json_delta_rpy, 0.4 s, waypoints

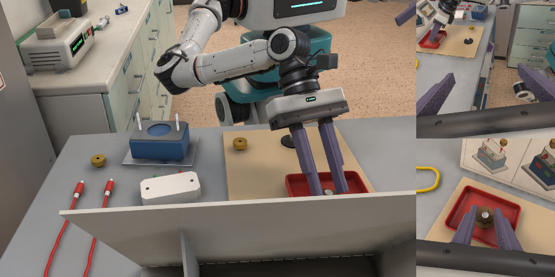R 687 -272 37, 67 -3 -74, -5 -100 0, 34. L 451 110 188, -9 -82 -56, -100 4 9, 128. Camera 1065 -589 449, -80 24 -55, 32 95 -6

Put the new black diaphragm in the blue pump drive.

{"right": {"position": {"x": -16.7, "y": 4.5, "z": 37.4}, "rotation": {"roll": -0.4, "pitch": 0.2, "yaw": 0.3}}}
